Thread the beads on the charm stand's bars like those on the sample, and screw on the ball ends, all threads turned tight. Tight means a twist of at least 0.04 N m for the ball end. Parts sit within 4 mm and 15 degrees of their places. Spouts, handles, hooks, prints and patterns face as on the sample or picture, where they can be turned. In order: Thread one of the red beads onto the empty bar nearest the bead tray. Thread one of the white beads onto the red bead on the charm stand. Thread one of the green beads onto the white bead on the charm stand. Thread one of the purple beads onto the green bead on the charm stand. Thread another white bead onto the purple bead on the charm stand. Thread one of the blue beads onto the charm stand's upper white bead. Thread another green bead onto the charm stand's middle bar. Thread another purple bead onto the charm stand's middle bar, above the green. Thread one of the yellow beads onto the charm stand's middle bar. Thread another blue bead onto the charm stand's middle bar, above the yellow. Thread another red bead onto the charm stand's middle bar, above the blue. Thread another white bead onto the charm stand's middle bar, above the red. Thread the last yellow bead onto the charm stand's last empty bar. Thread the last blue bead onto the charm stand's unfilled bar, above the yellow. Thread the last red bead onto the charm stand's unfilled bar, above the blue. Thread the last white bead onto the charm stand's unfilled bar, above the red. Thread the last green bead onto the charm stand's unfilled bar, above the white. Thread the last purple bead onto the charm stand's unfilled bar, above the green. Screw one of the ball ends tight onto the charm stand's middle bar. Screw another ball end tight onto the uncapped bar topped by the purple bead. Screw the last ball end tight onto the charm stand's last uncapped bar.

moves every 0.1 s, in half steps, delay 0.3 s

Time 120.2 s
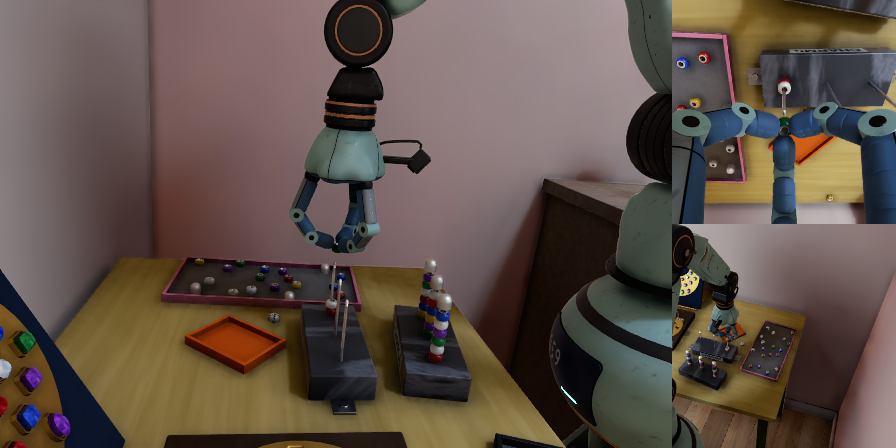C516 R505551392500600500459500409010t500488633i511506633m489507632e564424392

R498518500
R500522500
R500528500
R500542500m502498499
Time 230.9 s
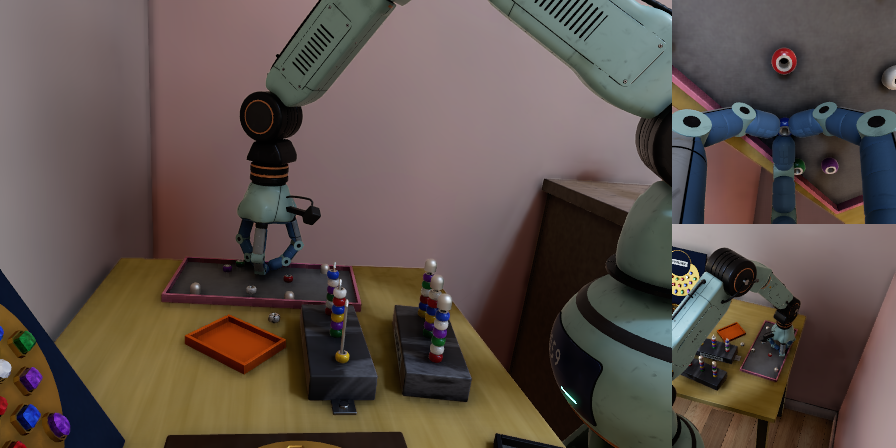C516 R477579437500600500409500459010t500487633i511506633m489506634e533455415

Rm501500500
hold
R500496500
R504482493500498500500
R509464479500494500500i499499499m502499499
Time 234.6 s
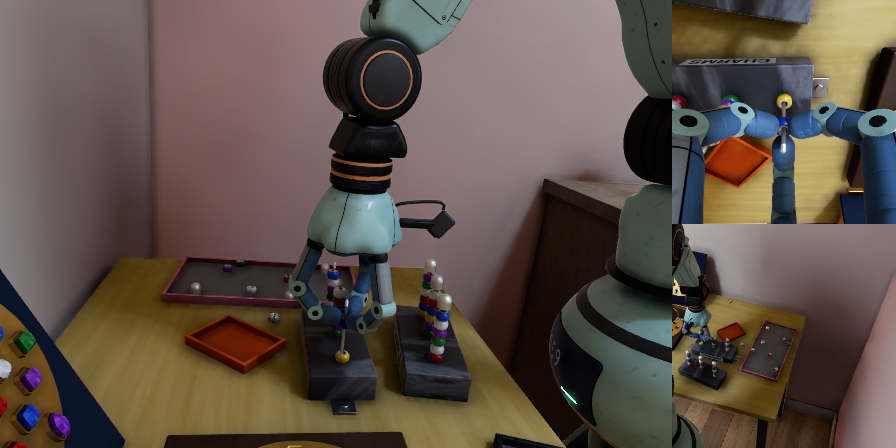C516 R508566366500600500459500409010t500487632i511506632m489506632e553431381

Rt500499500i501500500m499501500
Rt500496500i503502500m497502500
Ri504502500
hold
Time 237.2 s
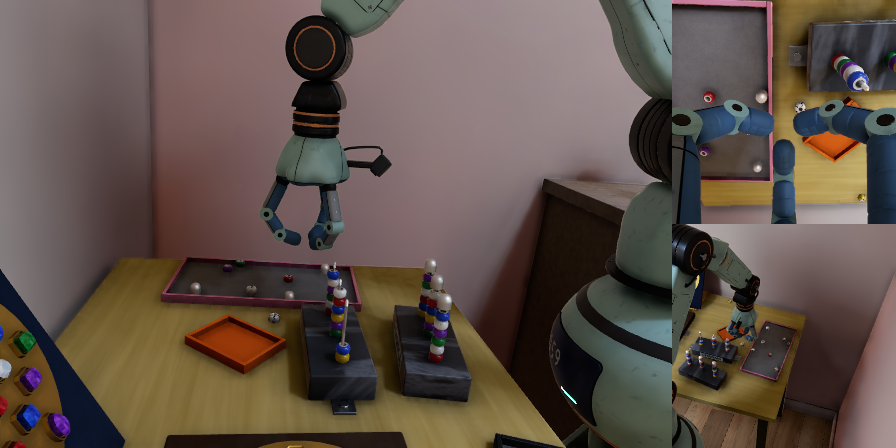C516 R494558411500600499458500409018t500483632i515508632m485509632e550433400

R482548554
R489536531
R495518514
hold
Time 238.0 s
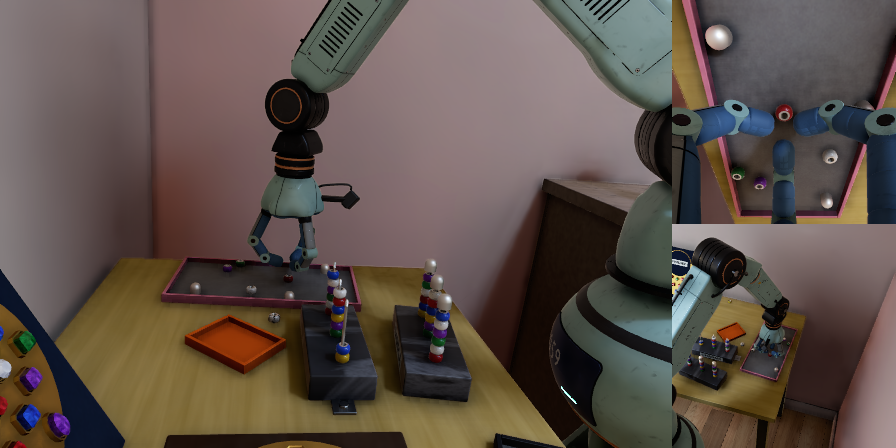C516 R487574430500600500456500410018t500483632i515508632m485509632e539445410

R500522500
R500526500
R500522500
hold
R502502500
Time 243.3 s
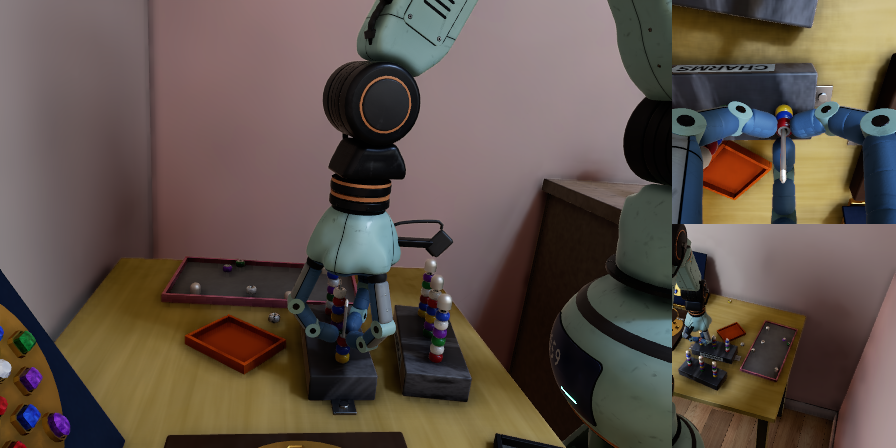C516 R509567366500600500459500409016t500484632i513508632m486508633e552432380

hold
R500478500
R500454500
R500434500
R497424503
R488440519501498498500
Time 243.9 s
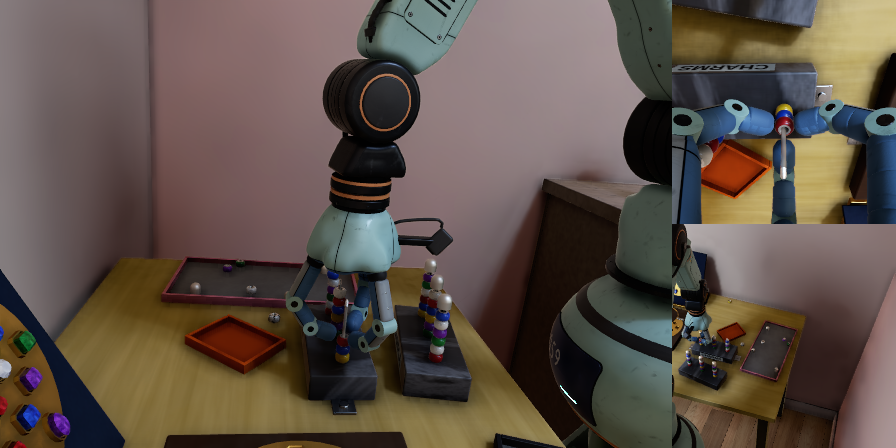C516 R508564366500600500459499409019t500483633i515509633m485509633e556429381

R474470539501494498500
R459494559500490500500
R447508577500486500500
R444518584500486500500
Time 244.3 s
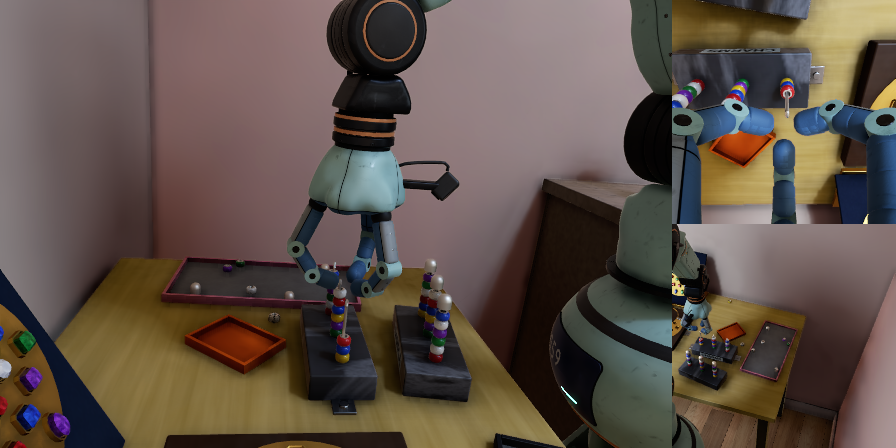C516 R507551369500600500460500408019t500483633i515509633m485509633e563425385

R446528583502486500500
R446536583502486500500
R447540579500486502500
R449546576500484502500
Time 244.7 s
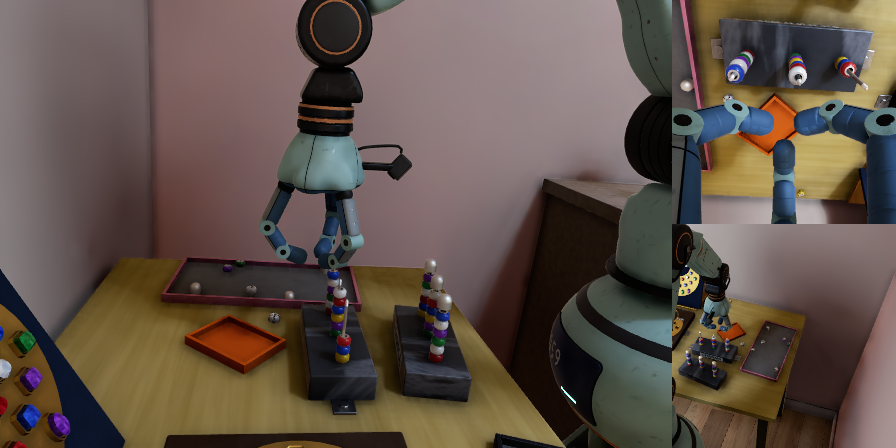C516 R496553385500600499470500405019t500483633i515509633m485509633e554430390

R449552576502484501500
R450554574502486501500
R453552569500488502500
R467542551500490502500
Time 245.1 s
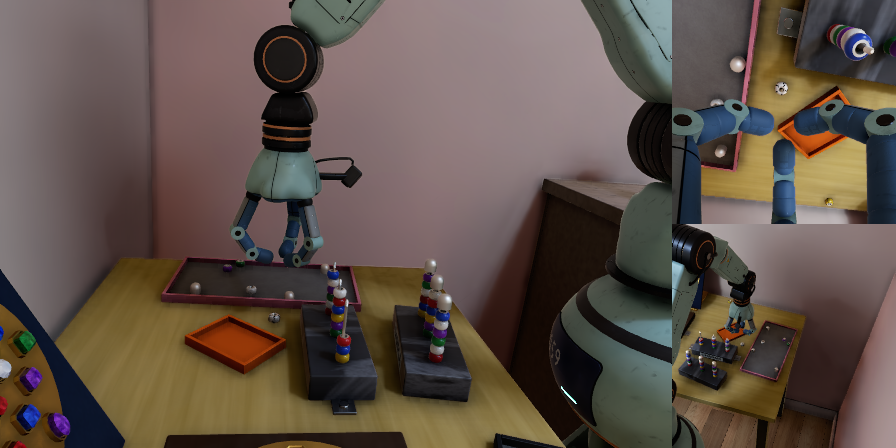C516 R484562403501600499481500402019t500483633i515509633m485509633e542439397

R479532532
R491518513
hold
R500500500500498500500
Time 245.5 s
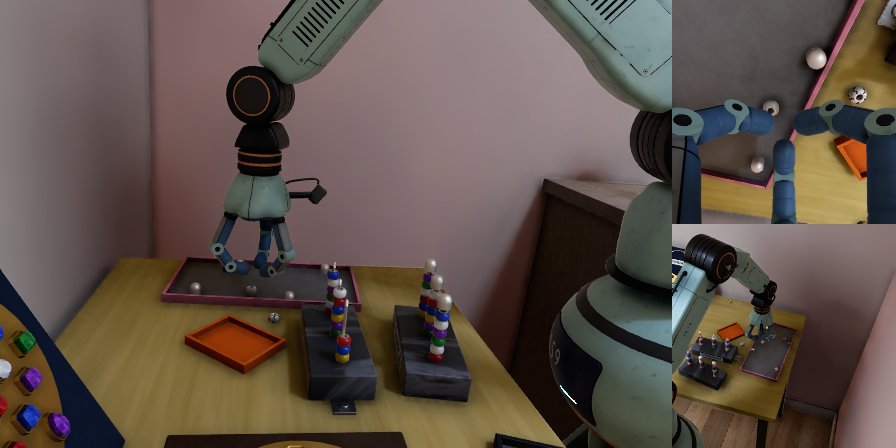C516 R476572416500600500489500401019t500483633i515509633m485509633e534449404

hold
hold
R500512500
R500524500
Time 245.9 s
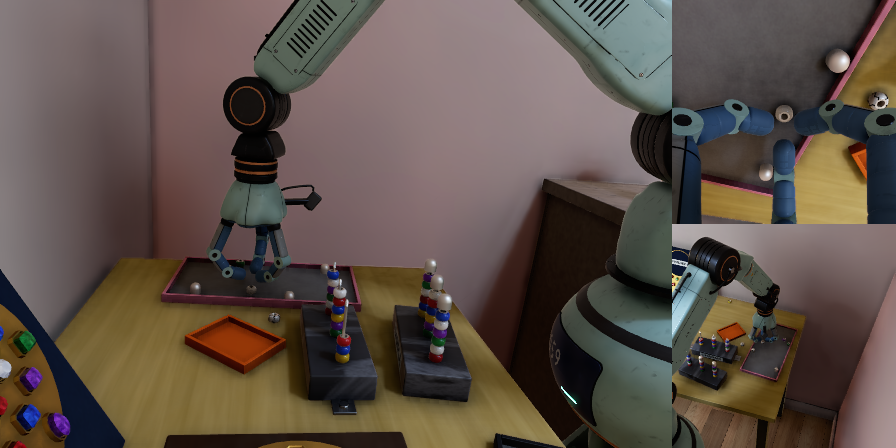C516 R475574417500600500490500400019t500483633i515509633m485509633e534450404

R500526500
R500520498
R500510498
R500504500
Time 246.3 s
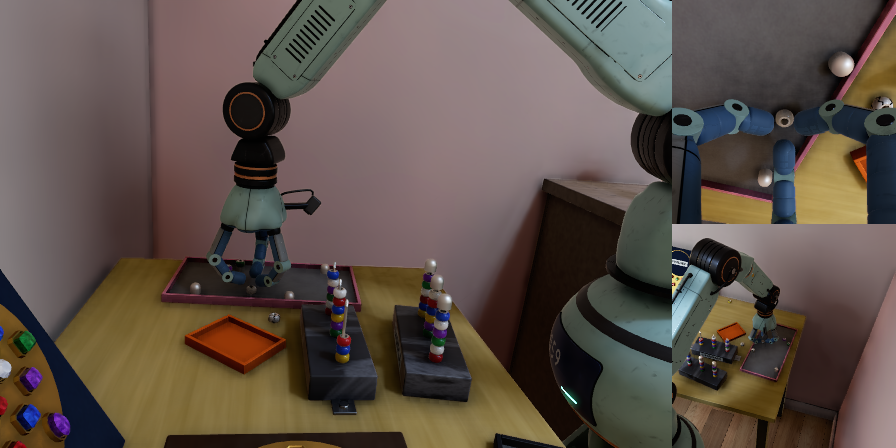C516 R475578417500600500490500400019t500483633i515509633m485509633e532452404

hold
Rt500506500i495497500m505497500
hold
hold
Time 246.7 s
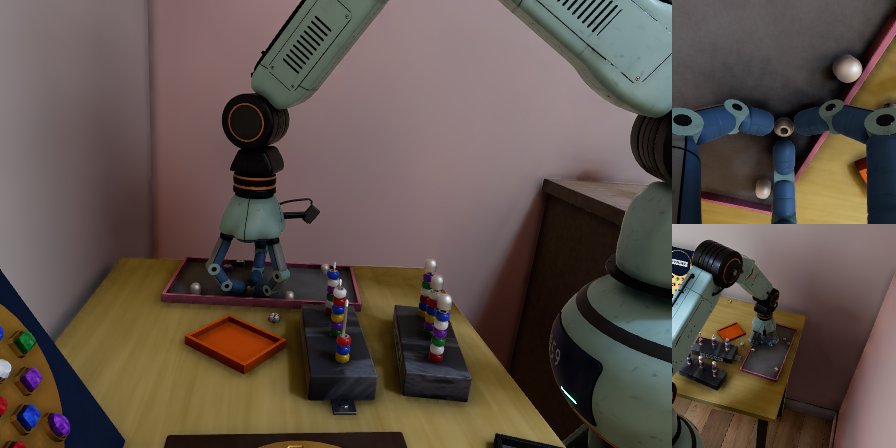C516 R475579417500600500490500400019t500483633i515509633m485509633e531453404

Ri495497499
R500500500t500501499i497499498m503498498
Rt500501498
hold
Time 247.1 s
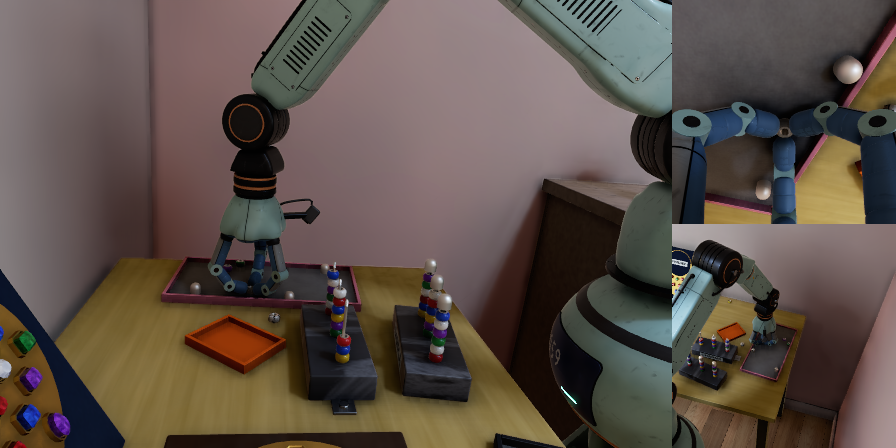C516 R475579417500600500490500400011t500487633i512507634m488507634e532453404

Ri498499498m503499498
hold
hold
R504484493500502500500
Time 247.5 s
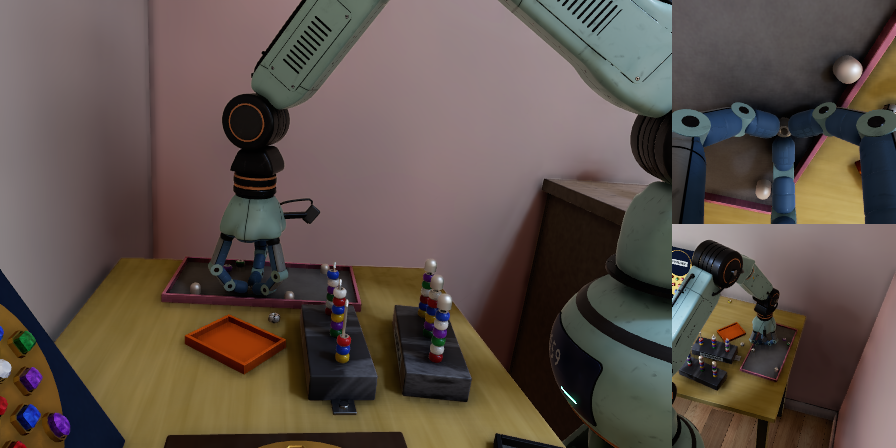C516 R475579417500600500490500400010t500487632i511506633m488506633e532453404

R510464483500504500500m502499499
R523450466500508500500
R537446448500510500500
R542442436500512500500
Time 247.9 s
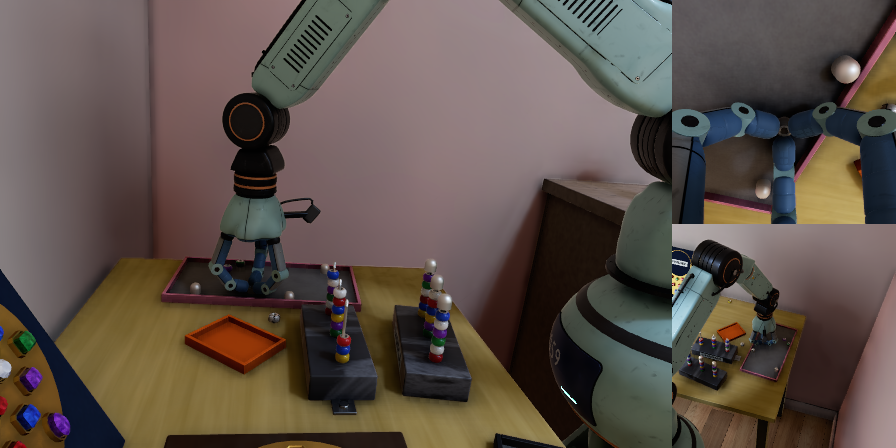C516 R476575415500600500489500401010t500487632i511506633m489506633e534450403

R544444434500514500500
R545444431500514500500
R545446431500512498500
R547450431500512498500
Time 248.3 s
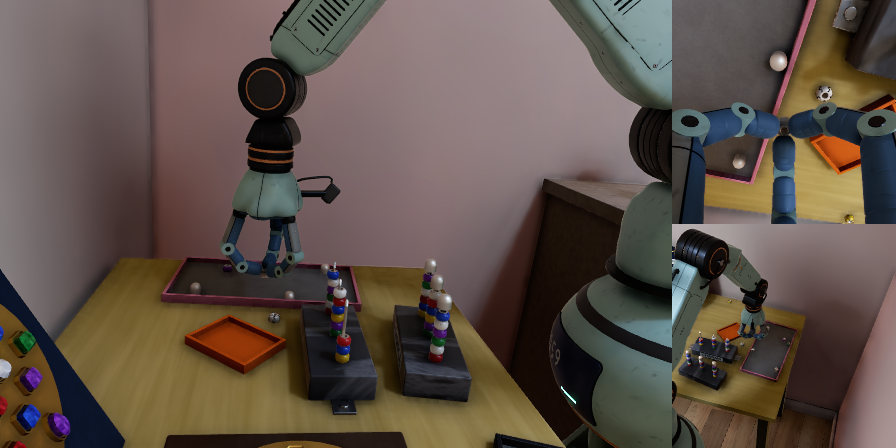C516 R483565404499600500481500402010t500487632i511506633m489506633e544438396

R549456429500514498500
R550464424500514498500
R551474422500512500500
R551488424498512500500
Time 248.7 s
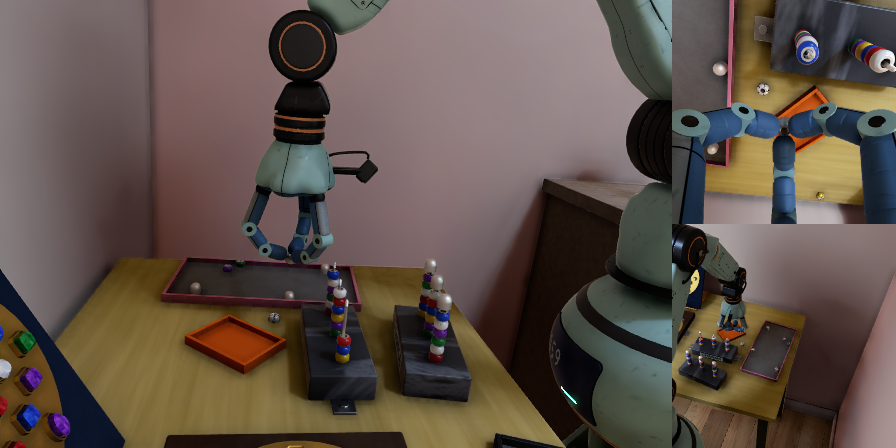C516 R493553389499600501471500404010t500487632i511506633m489506633e556428390

R549498429498512499500
R534508446500508498500
R519514469500506498500
R509512487i499498499
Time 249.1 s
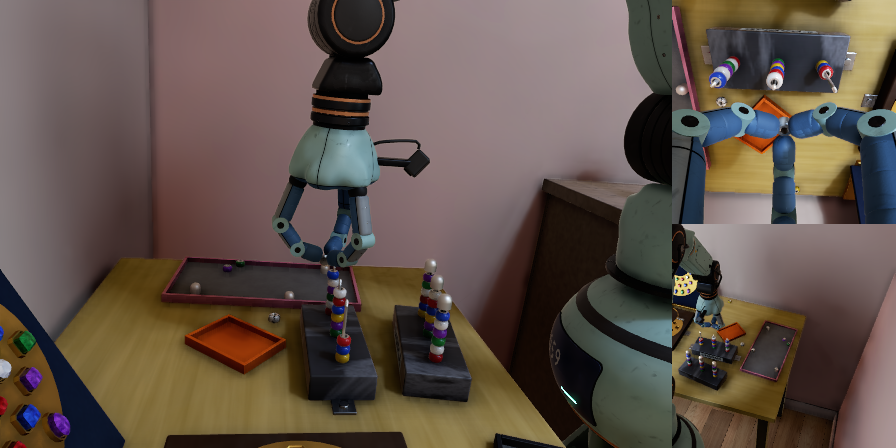C516 R505549372499600501462500408010t500487632i511506633m489506633e564424385

hold
hold
hold
R498508499
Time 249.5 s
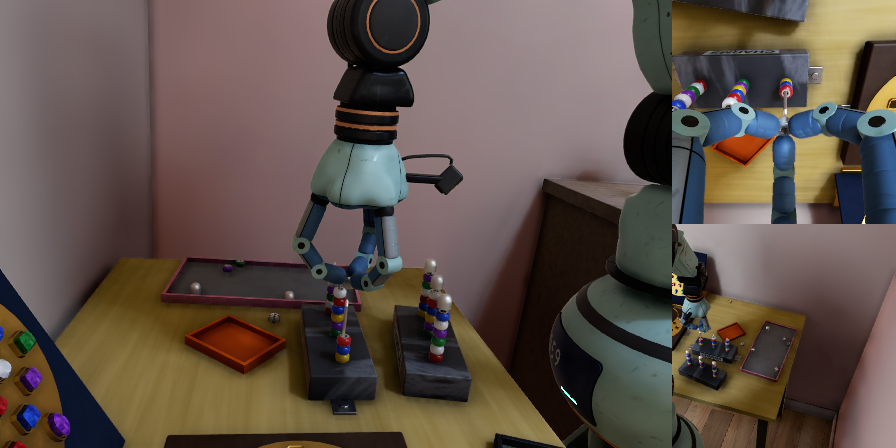C516 R509551366500600501458501409010t500487632i511506633m489506633e564424383

R498518499
R498520499
R500516500
R500516500
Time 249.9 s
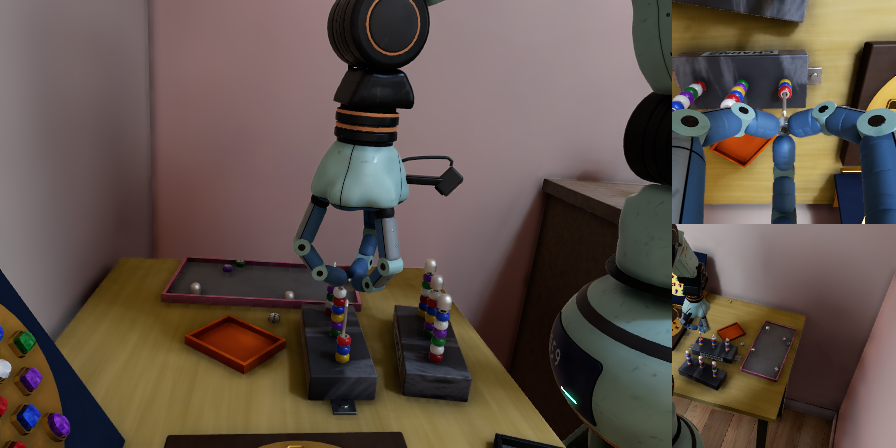C516 R509552366500600500459501409010t500487632i511505633m489506633e562425383

R500522500
R500534500
R500542500
R500538500
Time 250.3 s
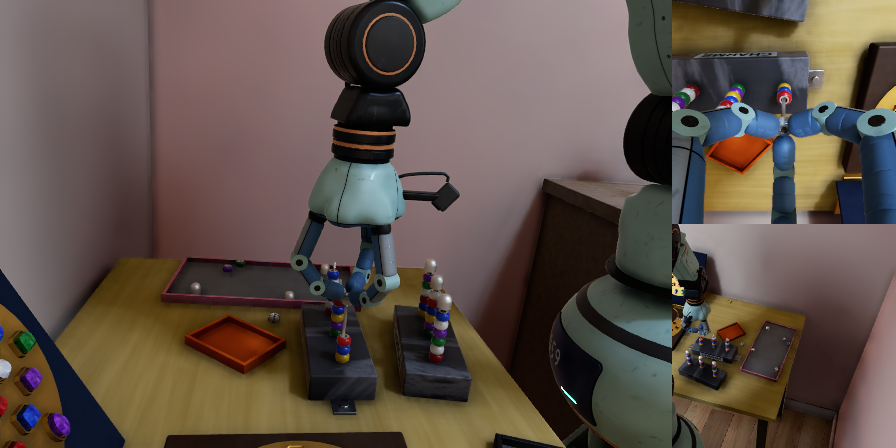C516 R508556366500600500459501409010t500487632i511505633m489506633e559427382

R500524500t500501500i499500499m501499499
R500510500i499500500
Rt500499500i501501500m499501500
Rt500496500i503502500m497502500
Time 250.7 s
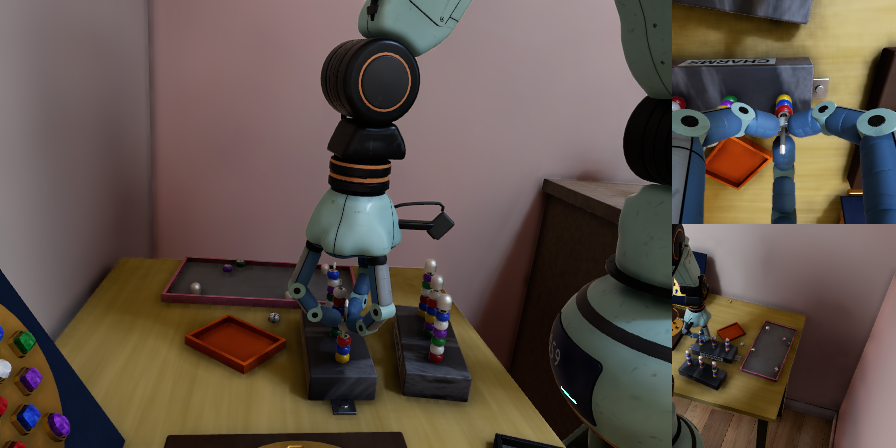C516 R508564365500600501458501409010t500487632i511505633m489506633e554430381

Rt500495500i504502500m496502500
hold
Ri502502500m498501500
hold
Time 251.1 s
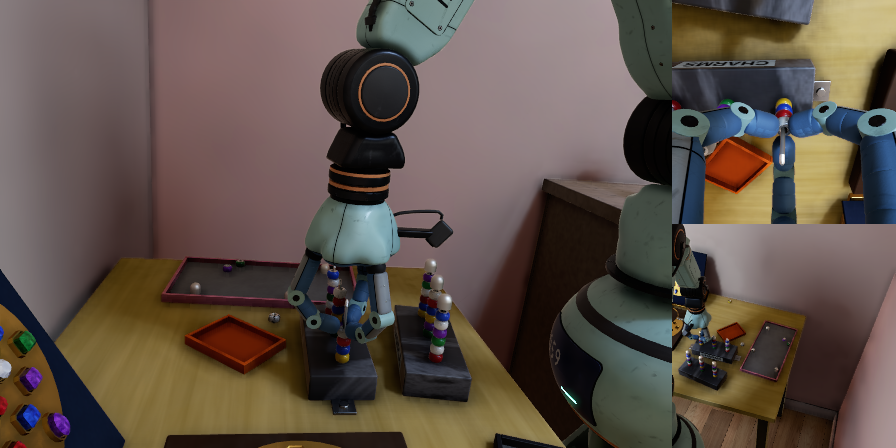C516 R508565366500600500459501409013t500485633i513506633m487507633e554430381

hold
hold
R500480500
R500456500
R500438502
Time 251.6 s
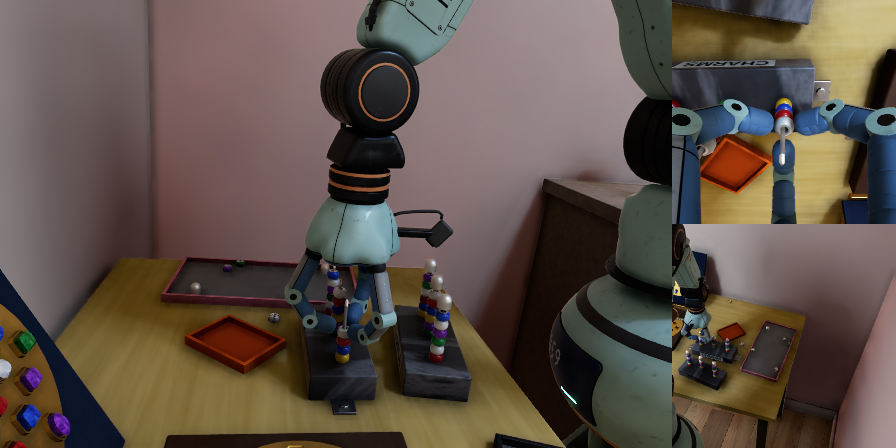C516 R508565366500600500459501409019t500482633i515509633m485508633e554430381

R496434507498502500500
R484454527498510500500
R471478550500518500500
R460494572502524500500
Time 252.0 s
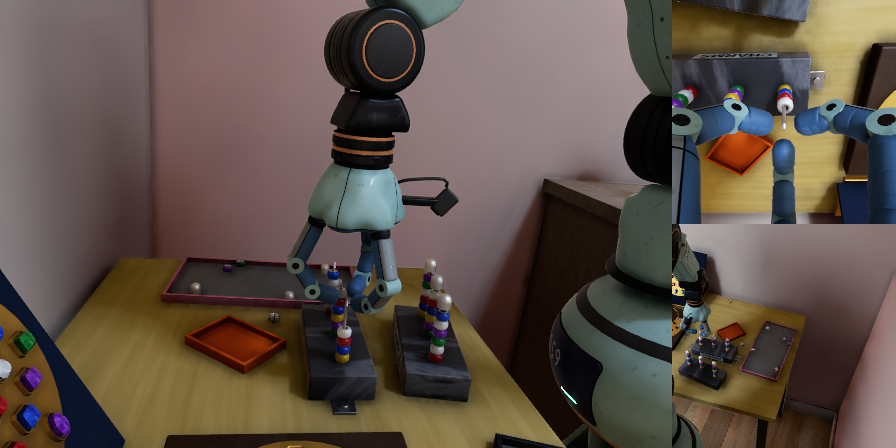C516 R508553366500600500458500409019t500482633i515509633m485508633e562425383

R451500586500530500500
R450504590500532500500
R450506590502532500500
R450510590502534500500
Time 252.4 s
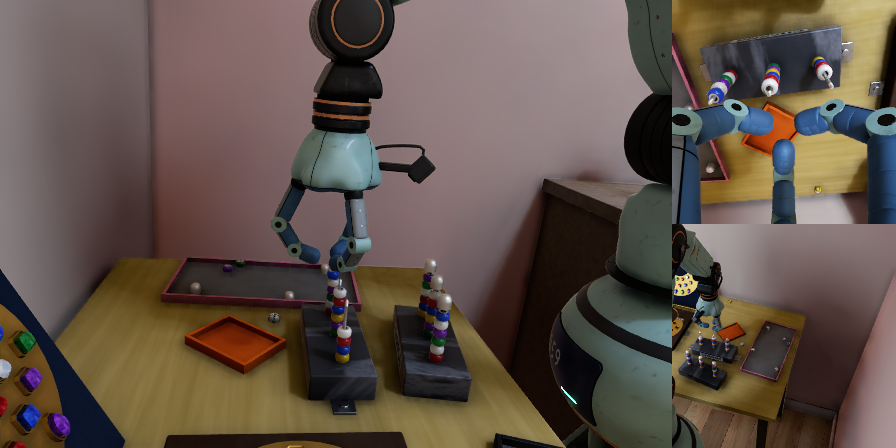C516 R500550381500600499443499418019t500482633i515509633m485508633e560426388

R449516588502534501500
R451522586502532501500
R453528586500532502500
R452534584500532502500
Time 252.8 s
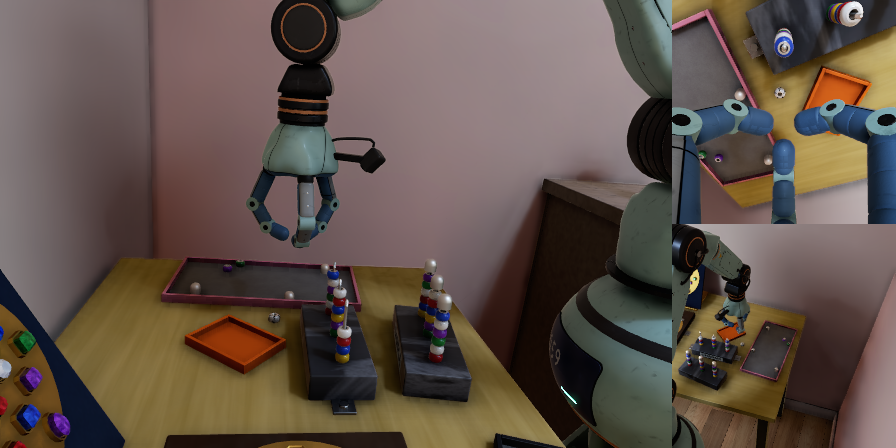C516 R489552401500600500424500435019t500482633i515509633m485508633e552431395

R454540581502532500500
R454546581502532500500
R455548579502532501500
R457548578500532502500
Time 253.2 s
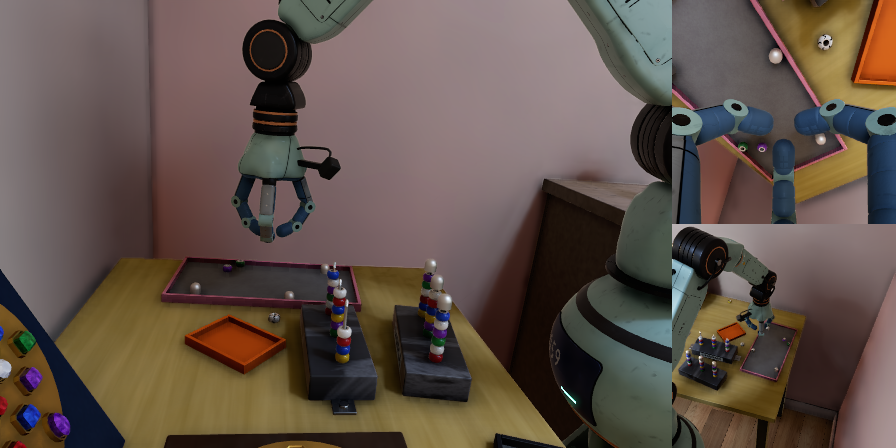C516 R479559419501600500411500455019t500482633i515509633m485508633e542441404

R460546573500530502500
R470540555502522501500
R481532531502514501500
R491516513
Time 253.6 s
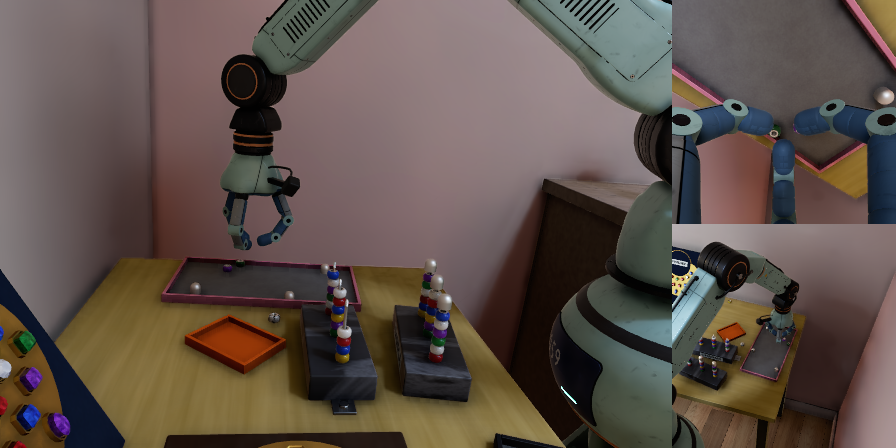C516 R469570436501600499402500478019t500482633i515509633m485508633e533454413

hold
R500500500
hold
R500502500
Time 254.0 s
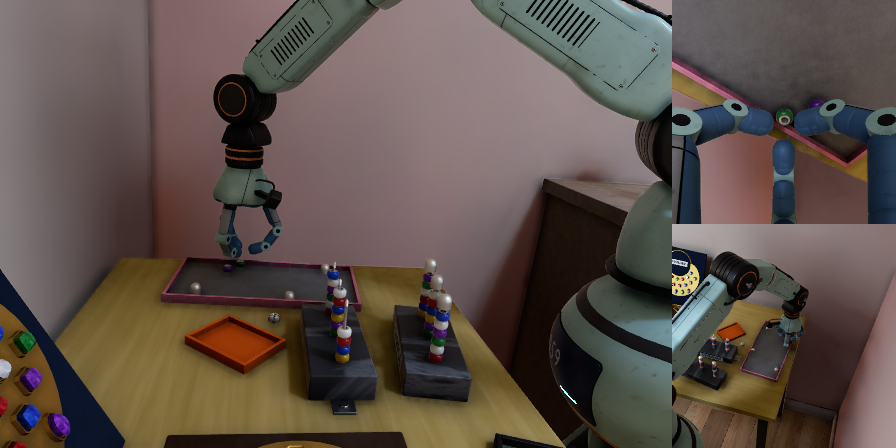C516 R466574441500600500401500484019t500482633i515509633m485508633e530459416

R500512500
R500522498
R500520498
R503514495
R508508492
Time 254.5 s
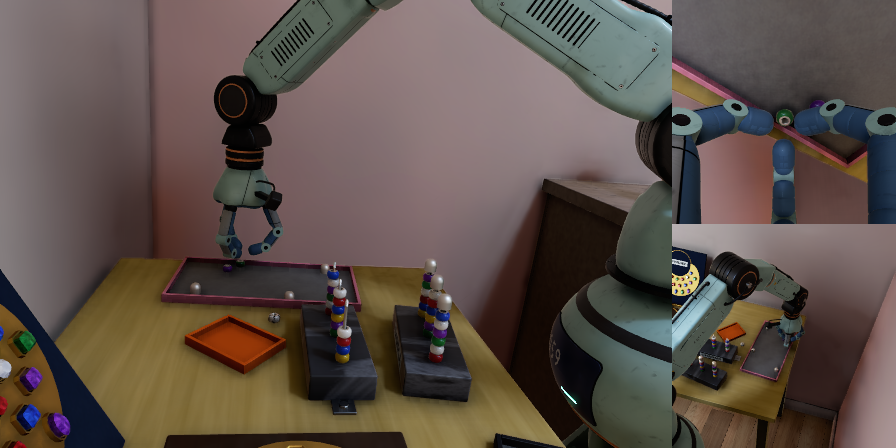C516 R467576441500600500401500484019t500482633i515509633m485508633e530460416

R510502489
R509500487
R509500487
R506498492
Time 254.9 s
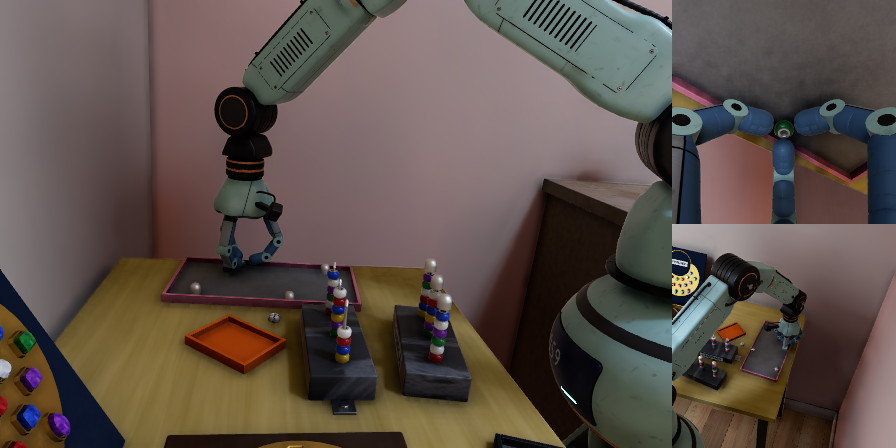C516 R467578439500600500401500484019t500482633i515509633m485508633e530460415

hold
R500500500
hold
R500498500
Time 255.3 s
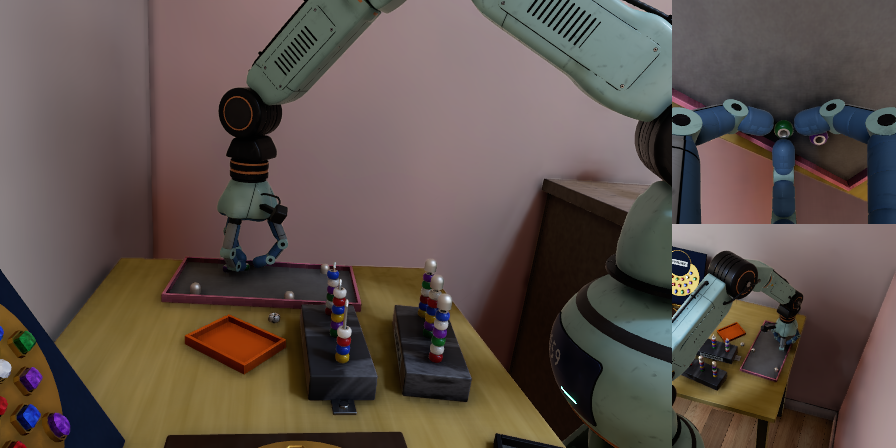C516 R469578437500600500401500484019t500482633i515509633m485508633e530458415

R500488500
R500478500500498500500
R498478500502490501500
R497484503507484502500
R497494503507478504500
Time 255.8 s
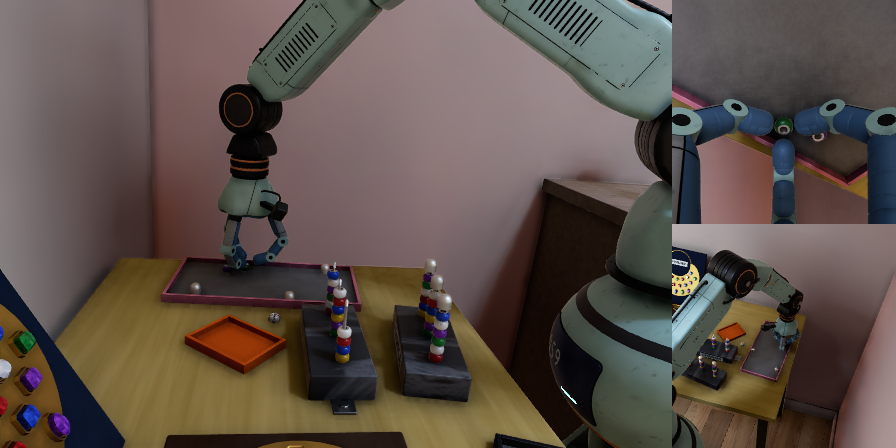C516 R469576437500600500401500483019t500482633i515509633m485508633e531457414

R499500502507478504500
R499500502504486501500
hold
hold
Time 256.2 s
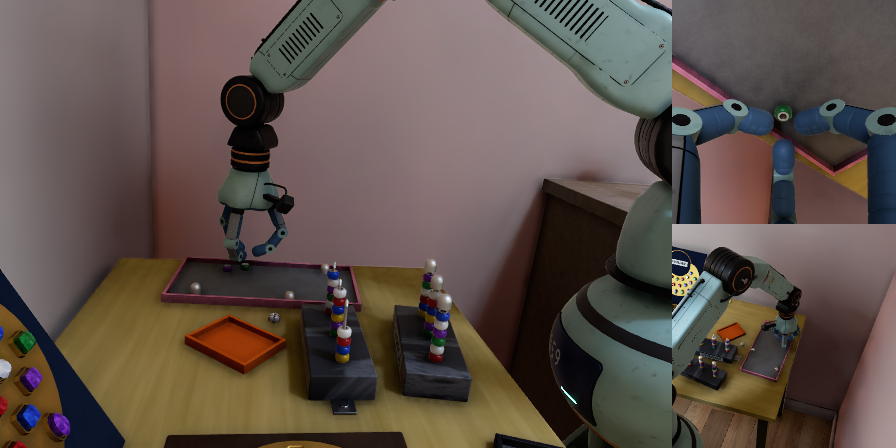C516 R468574438497600505405498469019t500482633i515509633m485508633e532455413

R502514500
R502526500
R500526500
R500520500
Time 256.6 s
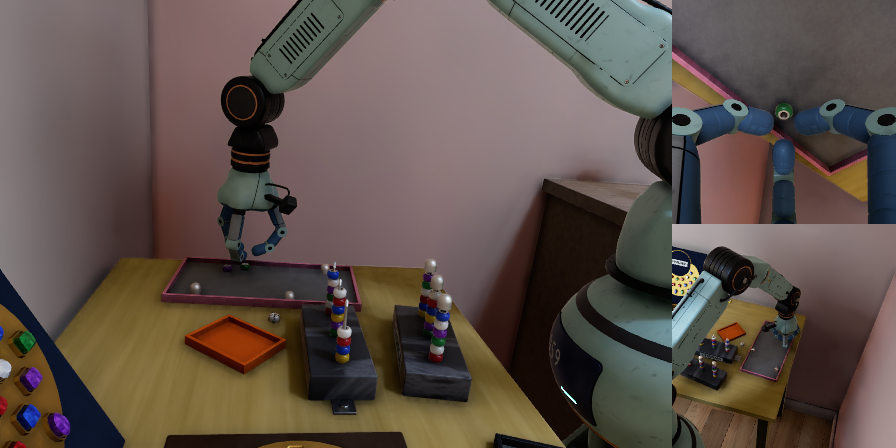C516 R468575438497600506406499467019t500482633i515509633m485508633e532455413

R500512500
hold
hold
Rt500506500i496498500m505498500
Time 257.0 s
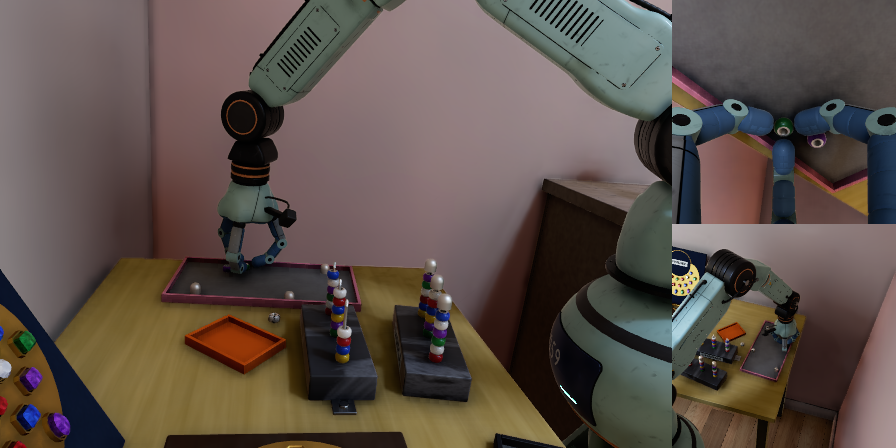C516 R468579438497600506406499467019t500482633i515509633m485508633e530458413

hold
Ri496498500m505497500
Rt500505500i496497500m505497500
Rt500500499i500500499m501499499
Rt500501498i498499498m502498497
